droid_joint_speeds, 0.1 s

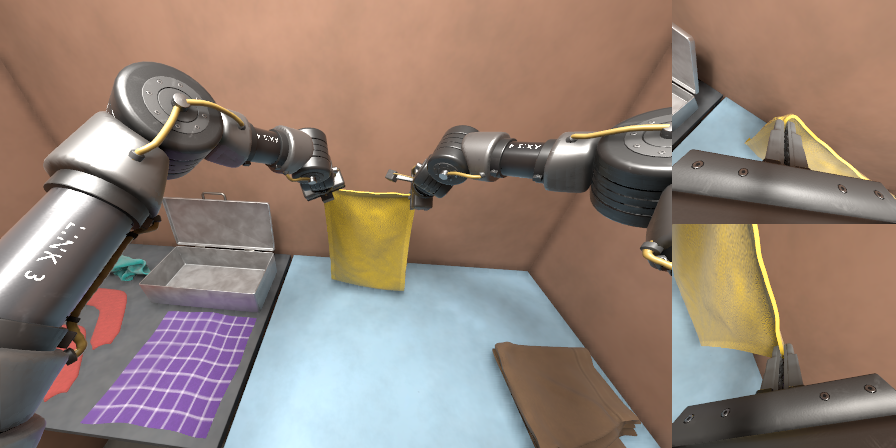R joints 112 12 -122 71 -46 -15 -120, 805 -155 1300, 78 0 -63, 63 0 78, 3. L joints 119 -1 -141 70 -36 -6 -168, 802 103 1298, 78 0 -63, 25 -91 32, 3. Torso joints 926. Base. Head 6 34. Camera 139 9 1640, 82 8 -57, 10 -100 0

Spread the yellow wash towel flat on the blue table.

[0.00, 0.00, 0.00, 0.00, 0.00, 0.00, 0.00, 1.00, 0.00, 0.00, 0.00, 0.00, 0.00, 0.00, 0.00, 0.95, 0.000, 0.000, 0.000, 0.00, 0.00, 0.00]
